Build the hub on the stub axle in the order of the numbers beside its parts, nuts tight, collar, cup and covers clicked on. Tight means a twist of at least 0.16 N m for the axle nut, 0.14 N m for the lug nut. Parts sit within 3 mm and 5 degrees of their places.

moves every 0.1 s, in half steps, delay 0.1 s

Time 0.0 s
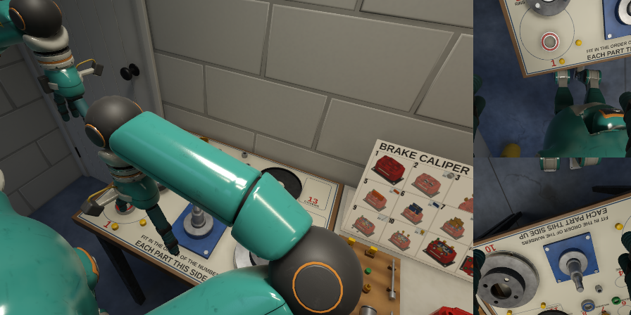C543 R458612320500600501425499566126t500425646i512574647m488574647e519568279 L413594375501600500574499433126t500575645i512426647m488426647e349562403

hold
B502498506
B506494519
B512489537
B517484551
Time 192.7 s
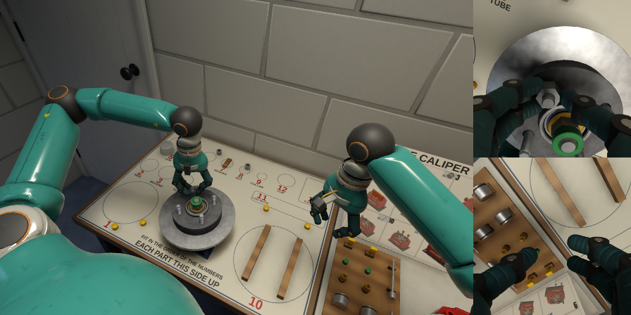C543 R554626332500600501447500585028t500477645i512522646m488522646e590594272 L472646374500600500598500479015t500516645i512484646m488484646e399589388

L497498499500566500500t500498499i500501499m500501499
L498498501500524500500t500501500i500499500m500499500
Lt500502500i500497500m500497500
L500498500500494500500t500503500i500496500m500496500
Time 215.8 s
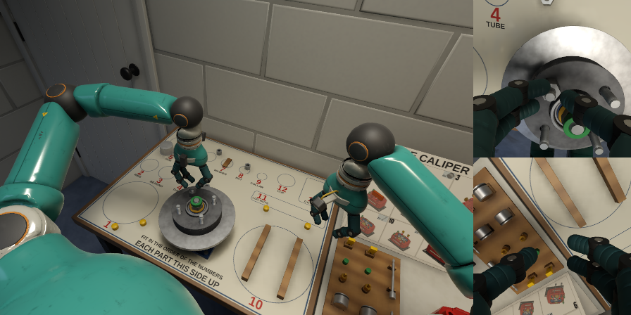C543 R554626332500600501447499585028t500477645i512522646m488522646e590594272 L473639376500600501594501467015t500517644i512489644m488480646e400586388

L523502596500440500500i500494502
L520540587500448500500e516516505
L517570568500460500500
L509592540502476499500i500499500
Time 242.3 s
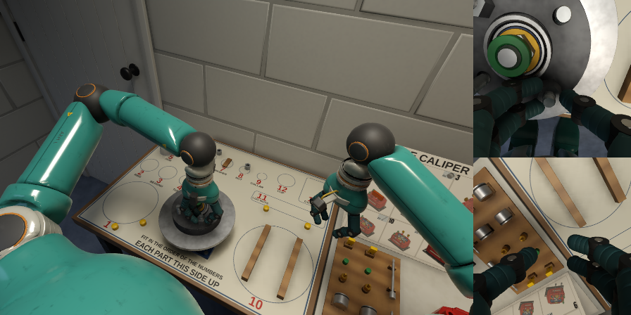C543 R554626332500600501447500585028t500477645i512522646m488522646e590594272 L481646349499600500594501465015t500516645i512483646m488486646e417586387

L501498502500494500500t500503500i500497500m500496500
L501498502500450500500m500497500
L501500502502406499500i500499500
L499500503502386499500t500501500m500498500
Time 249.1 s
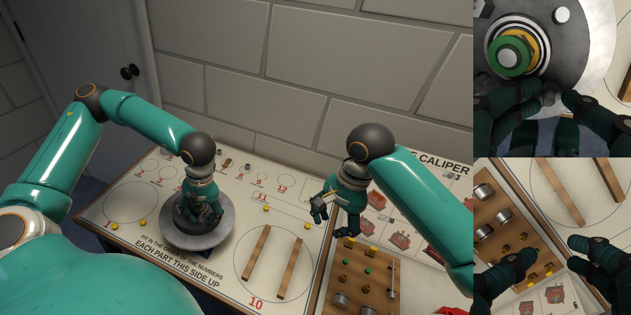C543 R554626332500600501447500585028t500477645i512522646m488522646e590594272 L481646350499600500596501471019t500518645i512482646m488482646e417586387

L501498502500386500500t500502500e498476492
L499498503502382499500t500496500i500503501m500504500
L499500503502382499500m500505500
L499502503500382500500i500504500e495476491
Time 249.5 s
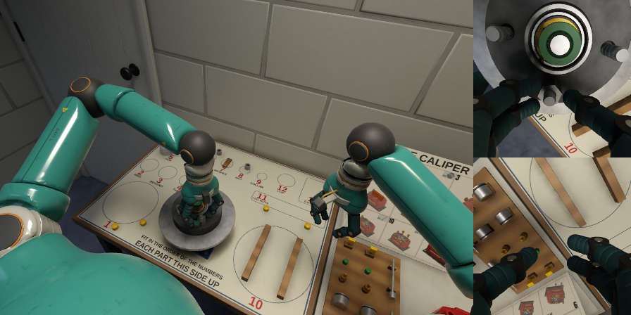C543 R554626332500600501448500585028t500477645i512522646m488522646e590594272 L481645350500600500585500553019t500518645i512482646m488482647e416581386

L497502504500382500500t500499500i500501500m500501500
L496502502501398502500t500496499i500503499m500503499
L500502500500482500500t500493497i500505498m500507497
L502502499500568500500t500490496i500507497m500509496
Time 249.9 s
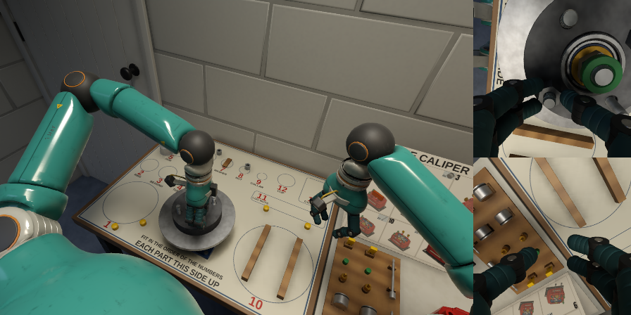C543 R554626332500600501447500585028t500477645i512522646m488522646e590594272 L481646351499600500526500596015t500516645i512484647m488483647e415577384

L502502499500602500500t500491496m500508497e505518506
L502500499500596500500t500493497i500506498m500506498
L502498499500558500500t500498500i500501500m500502500
Lt500501500i500498500m500499500
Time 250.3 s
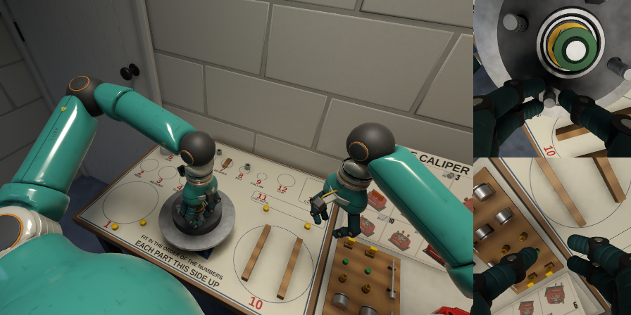C543 R554626332500600501447499585028t500477645i512522646m488522646e590594272 L481646350499600500580500560013t500514645i512485646m488485646e416580385

L500498500500504500500t500503500i500497500m500497500
L500500500t500504500i500496500m500496500
L500502500500490500500
L500504500500480500500i500498500
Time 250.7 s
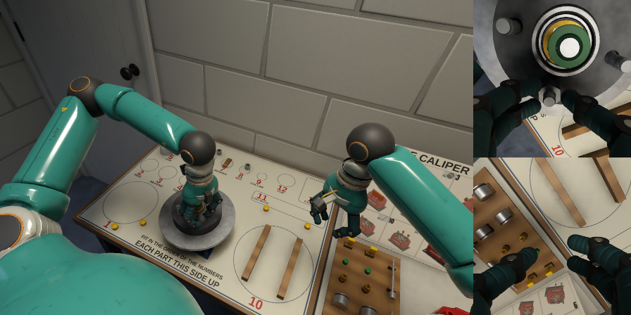C543 R554626332500600501447500585028t500477645i512522646m488522646e590594272 L481646350499600500582500557020t500518645i512482646m488481646e416581385

L500508500500486500500t500502500
L500510500
L500508500
Lt500501500
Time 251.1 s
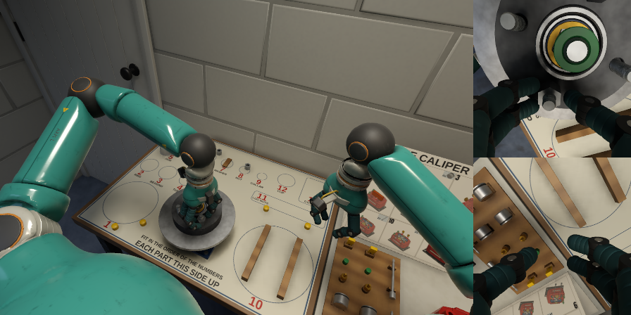C543 R554626332500600501447500585028t500477645i512522646m488522646e590594272 L481647350499600500577500563023t500520645i512480646m488480646e416581386

hold
hold
L498500501500494500500t500496500i500504500m500505500
L498500501499490498500
hold
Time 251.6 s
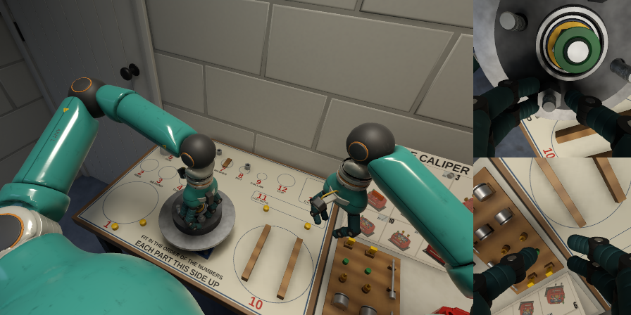C543 R554626332500600501447500585028t500477645i512522646m488522646e590594272 L481647350499600500577500564023t500521645i512480646m488480646e416581386

L501500502500502500500t500496500i500504500m500499500
L501500502500514500500t500499501i500499501m500499500
L500500500500526500500t500494498i500505499m500507498
L500500500500532500500t500488494i500510496m500514495
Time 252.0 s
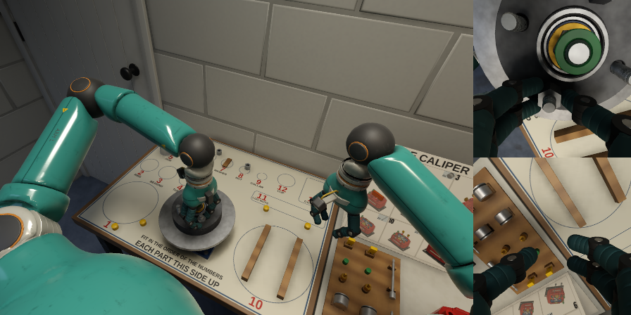C543 R554626332500600501447500585028t500477645i512522646m488522646e590594272 L481647350500600500577500563017t500516645i512483647m488482647e415582386

L500500500500534500500e502500499
L500500500500534500500t500486493i500509496m500514494
L502498499500532500500t500484493i500510496m500516494
L502498499500532500500t500482491i500511496m500518493
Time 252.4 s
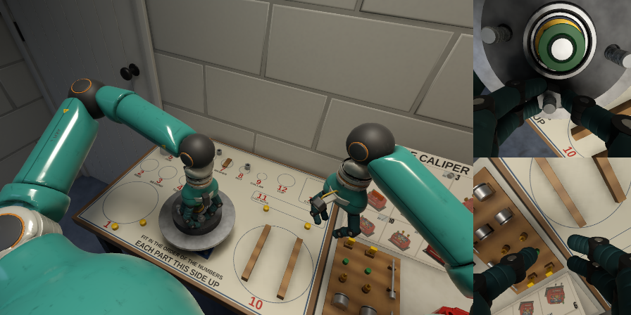C543 R554626332500600501447500585028t500477645i512522646m488522646e590594272 L481648350500600500591500542012t500515644i512487645m488484646e416583386

L500498500500532500500t500480490i500513495m500519492
L499498498500520500500t500479489m500521491
L501498497
hold
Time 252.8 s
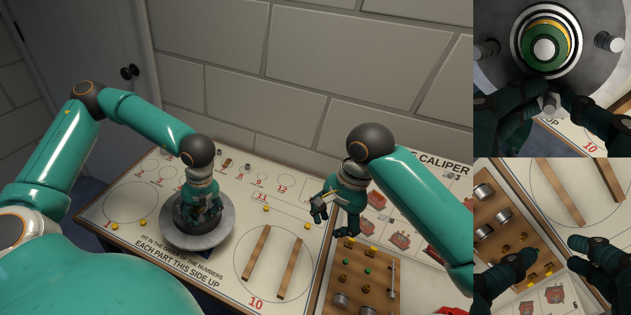C543 R554626332500600501447500585028t500477645i512522646m488522646e590594272 L481648350500600500597500523011t500514644i512488645m488485646e416584386

hold
R485504519500502500500e493488522 Lt500489495i500506498m500510496
R469506541500506500500e487482545 L501498497500498500500t500499500i500501500m500501500
R452508563500508500500e480486571 Lt500502500i500499500m500499500
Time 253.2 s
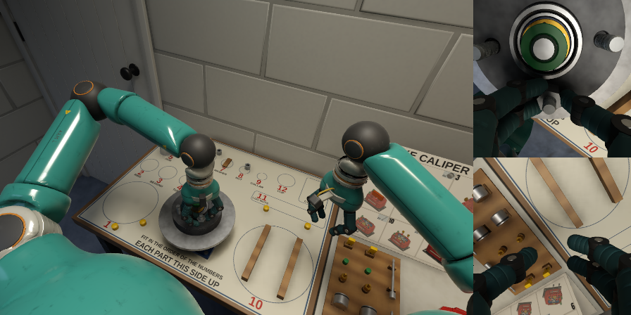C543 R552627335500600500449500586028t500477645i512522646m488522646e590593274 L481648350499600500597501523012t500515644i512488645m488484646e416584386

R441512578500510500500e471490589 L501494497t500503500i500497500m500498500
R436516585500512500500e463486591 L500472500m500498500
R434516586500512500500e455492593 L495450507t500499499i500501499m500501499
R434514586502512499500e450498591 L475442531t500503500i500496500m500497500
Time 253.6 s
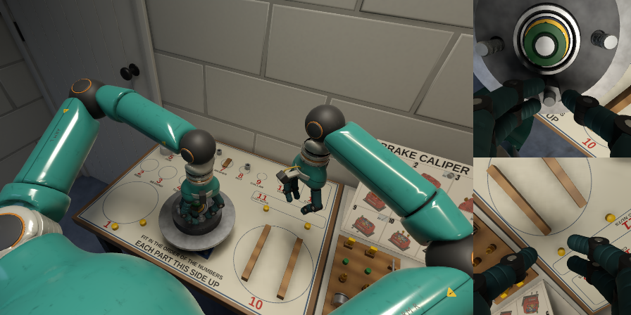C543 R539630352500600500456500590028t500477645i512522646m488522646e583590292 L481643350499600500597501523018t500518645i512485645m488482647e416582386

R434514586502512499500 L455446557t500504501i500495501
R436514585502512499500 L441460578t500505501i500494501m500496500
R439516579500510500500 L434476586500500500500i500496501
R451510561500508500500 L433482588
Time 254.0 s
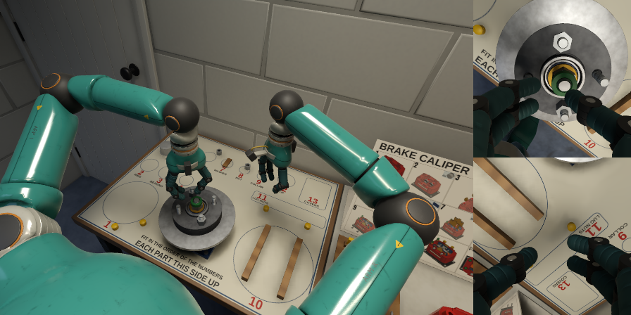C543 R525633371500600499464501593028t500477645i512522646m488522646e571591312 L470633364500600500597500524025t500521645i512481646m488479646e402579385

R466506542502506499500 L435484588502502499500t500501500
R484502522 L435484588i500499500e421506482
L435482588
L436482585
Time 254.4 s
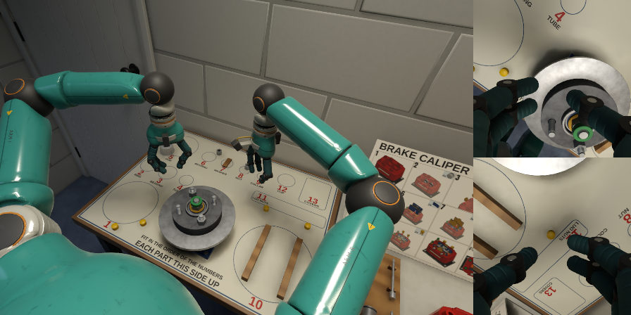C543 R518634379500600500468500595028t500477645i512522646m488522646e562591321 L455629384501600500597499523027t500523645i512479646m488478646e383582383

L438484581
L451488566500502500500
L466492547
L483496524
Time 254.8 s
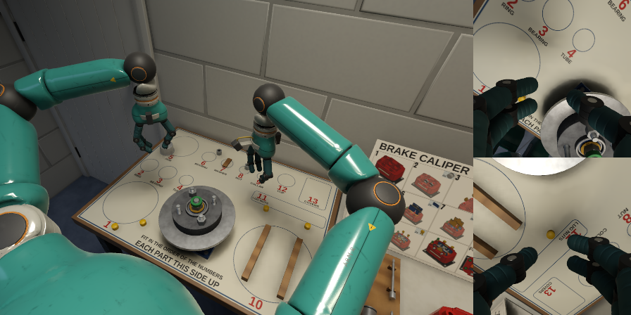C543 R518634379500600500467500595028t500477645i512522646m488522646e562592321 L443626400501600499598500522027t500523645i512479646m488478646e373584380

hold
hold
hold
hold
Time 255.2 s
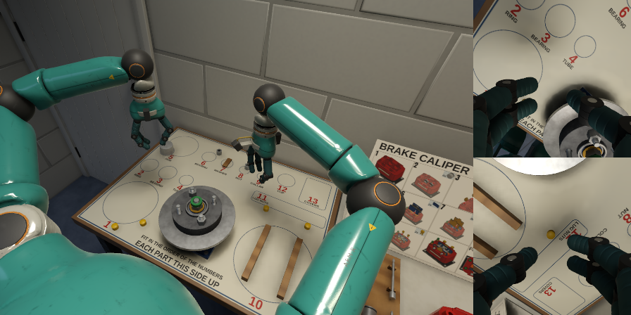C543 R518634379500600500467500594028t500477645i512522646m488522646e562592321 L441626402500600500598500522027t500523645i512479646m488478646e372584379

hold
B503504500
B509511500
R497502504 B516519500
B522525500
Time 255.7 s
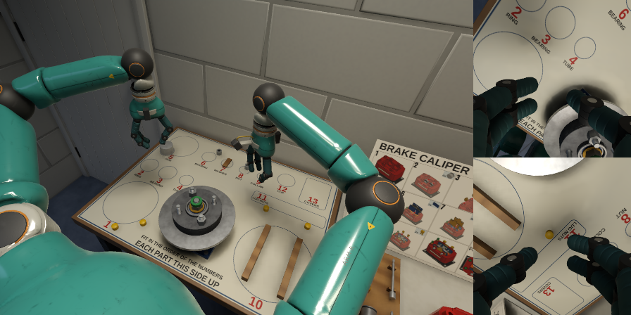C543 R518633380500600500467500595028t500477645i512522646m488522646e561592323 L441625403500600500598500522027t500523645i512479646m488478646e371584382

L498502505 B525529500
B526531500
B525531500
B523528500
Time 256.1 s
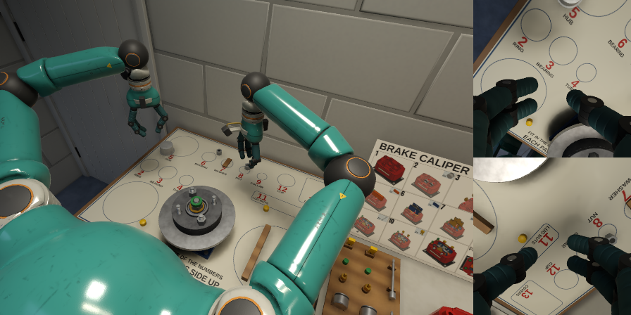C543 R511634396500600500467500594028t500477645i512522646m488522646e554592338 L434626419500600500598500522027t500523645i512479646m488478646e364584396

B519523500
B514516500
B507508500
hold
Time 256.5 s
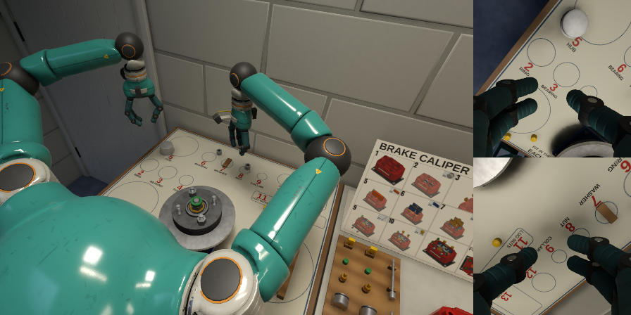C543 R505634409500600500467500594028t500477645i512522646m488522646e548592350 L428626432500600500598500522027t500523645i512479646m488478646e359584409

hold
hold
hold
hold
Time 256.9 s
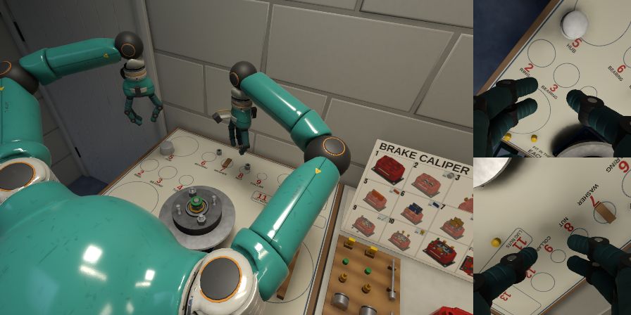C543 R505634408500600500467500594028t500477645i512522646m488522646e548592351 L428626431500600500598500522027t500523645i512479646m488478646e359584409

hold
hold
R507520514
R515542533
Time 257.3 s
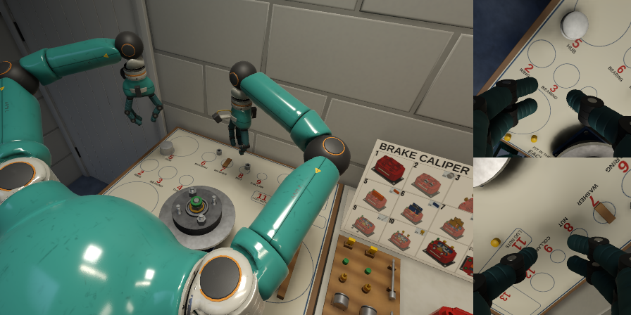C543 R505634408500600500467500594028t500477645i512522646m488522646e548592351 L428626431500600500598500522027t500523645i512479646m488478646e358584409

R523564549
R528576560
R529582561
R528580560
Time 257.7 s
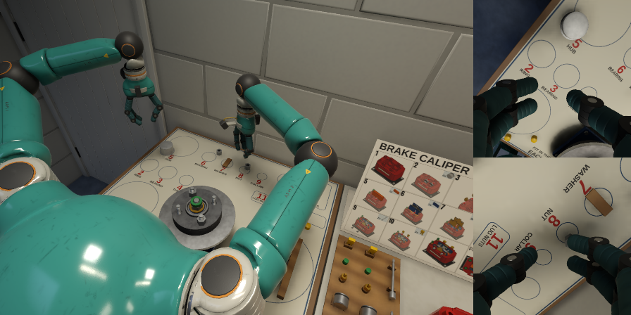C543 R510649420500600500467500594028t500477645i512522646m488522646e545599355 L428626432500600500598500522027t500523645i512479646m488478646e358584409

R525566548
R517544534
R509522518
hold
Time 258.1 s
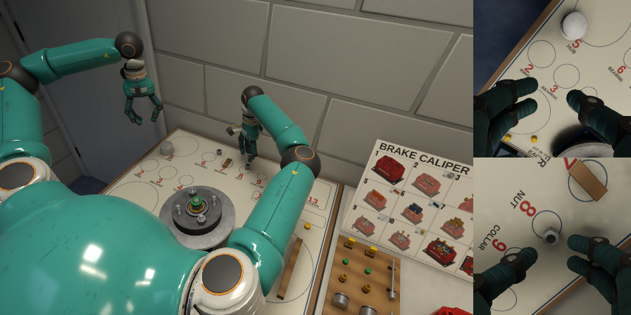C543 R515661430500600500467500594028t500477645i512522646m488522646e539606359 L428626432500600500598500522027t500523645i512479646m488478646e358584409

hold
hold
R501524497499502503500
R504550494499504503500e512520492
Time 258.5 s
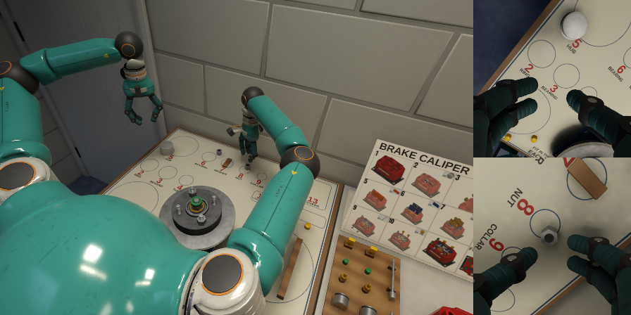C543 R515662430501600500467500594028t500477645i512522646m488522646e539607360 L428626432500600500598500522027t500523645i512479646m488478646e358584409

R504556494
R502544499t500504500i500496500m500496500
R500528500i500495500
R500512500t500504500m500496500
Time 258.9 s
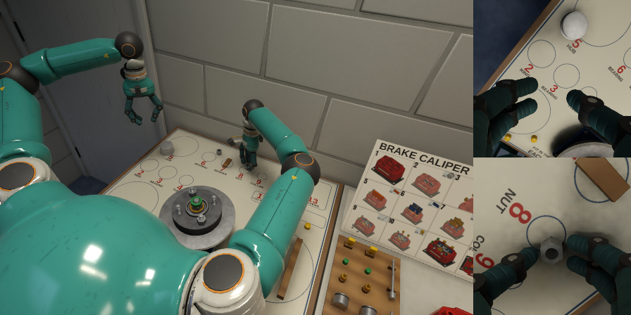C543 R515673429499600500469500595025t500479645i512521646m488521646e540612359 L428626432500600500598500522027t500523645i512479646m488478646e358584409

Rt500504500i500495500m500496500
Rt500504500i500495500m500496500
Rt500505500i500495500m500496500
Rt500499500i500501500m500496500
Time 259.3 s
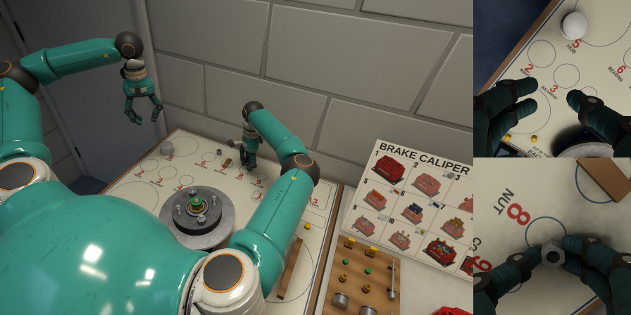C543 R516674429499600500469500595017t500483646i512517647m488516646e540613359 L428626432500600500598500522027t500523645i512479646m488478646e358584409

Ri500501500m500495500
Rt500504499i500496499m500499500
Rt500509497i500493498m500498499
hold
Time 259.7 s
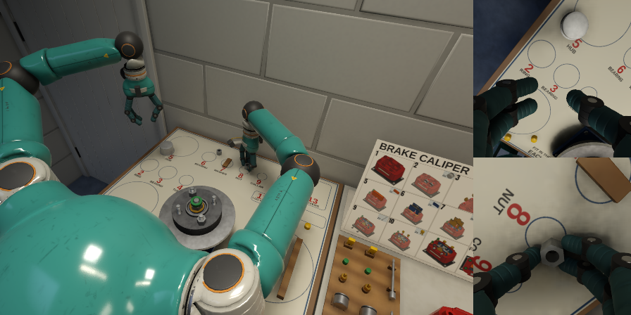C543 R515674429499600500469500595015t500483646i512516647m488514647e540613359 L428626432500600500598500522027t500523645i512479646m488478646e358584409

Rm500497498
Ri500493498
R499494498t500507498
R496472493
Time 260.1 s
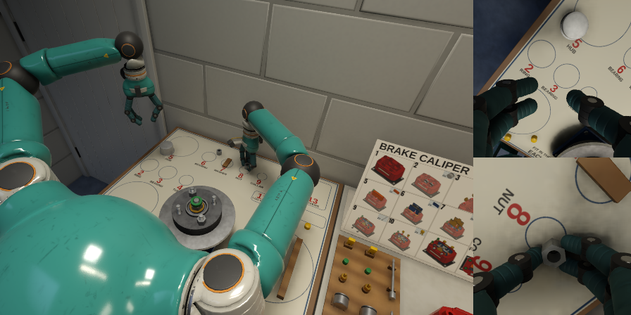C543 R515674429499600500469500595014t500484645i512516647m488513646e540613359 L428626432500600500598500522027t500523645i512479646m488478646e358584409

R492446484500496500500i500492497
R483430457500490500500
R471424430500486500500e545456465
R465426415500484500500t500507497m500497499
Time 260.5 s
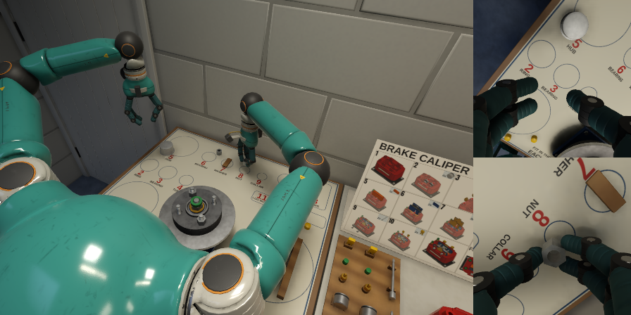C543 R512662422499600500464500593013t500485645i512516647m488513646e544608356 L428626432500600500598500522027t500523645i512479646m488478646e358584409

R462428409500482500500t500508497i500491497m500496499
R461430410498482501500t500509496i500490496
R461428410498482501500m500495498
R461428410498482501500e516454474
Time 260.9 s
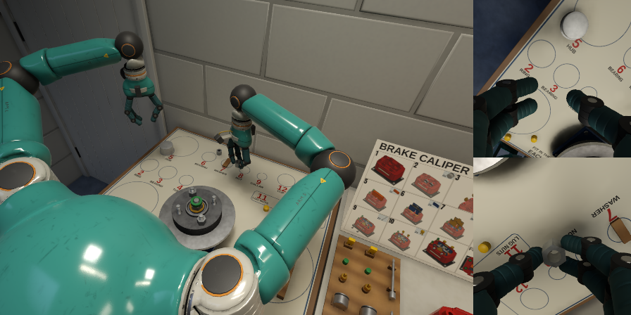C543 R504646402499600501452499588013t500485645i512516647m488513646e553599348 L428626432500600500598500522027t500523645i512479646m488478646e358584409

R462432414498484501500e511458478
R469444431498486501500e505468484
R480462452497490499500
R489480474
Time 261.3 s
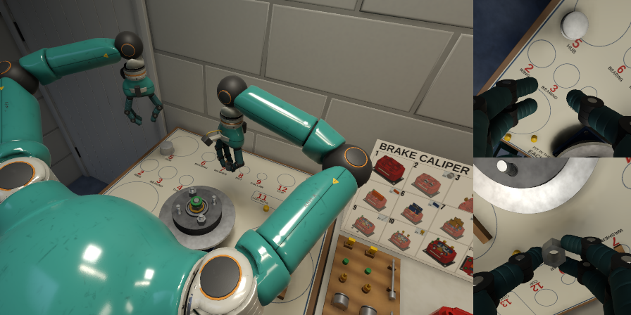C543 R497634386500600501443499582013t500485645i512516647m488513646e556591343 L428626431500600500598500522027t500523645i512479646m488478646e358584409

hold
Rt500506498i500492498m500499500
hold
B499500500
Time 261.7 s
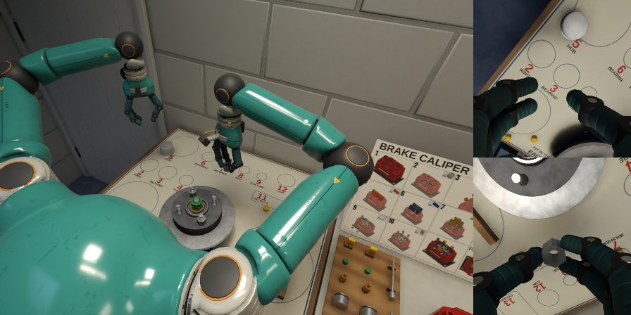C543 R496631383500600500442500581013t500485645i512517647m488513646e556589342 L428626432500600500598500522027t500523645i512479646m488478646e358584409

Ri500492497m500498499 B490500500
B475499500
B462499500
B457499500
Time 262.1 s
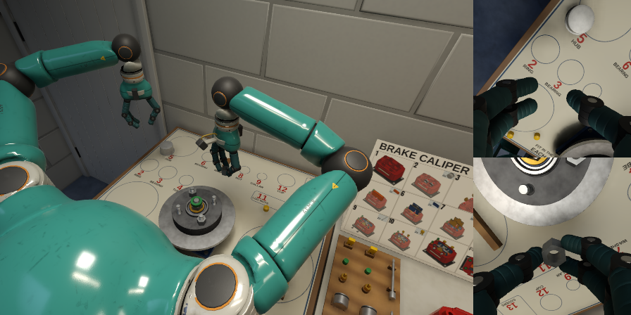C543 R494632378500600499442501581013t500485645i512516647m488513646e554589338 L425626426500600499598500522027t500523645i512479646m488478646e357584405

B463499500
B478499500
hold
hold
